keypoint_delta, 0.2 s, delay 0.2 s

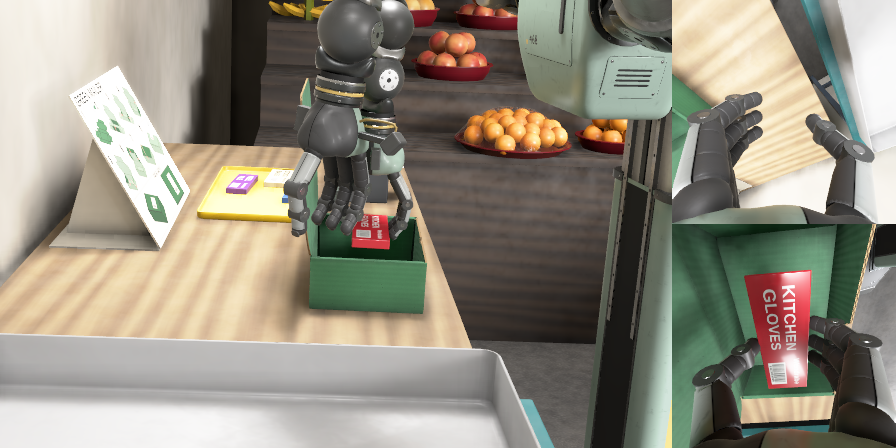R 73 428 1545, 0 100 0, 100 0 -2, 53, tips 0 -36 145, 23 35 147, 0 35 146, -23 35 146. L -9 329 1201, -13 99 -2, -58 -9 -81, 50, tips 0 35 145, 23 -33 146, 0 -33 147, -23 -33 146. Base. Camera 1309, 1 27 96, 100 -4 0

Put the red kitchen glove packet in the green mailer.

R499579500515501500485501501t500509498i500496499m500496499r500496499 L499500501503501502498500495t500500500i500499500m500501500r500500500 B500500500
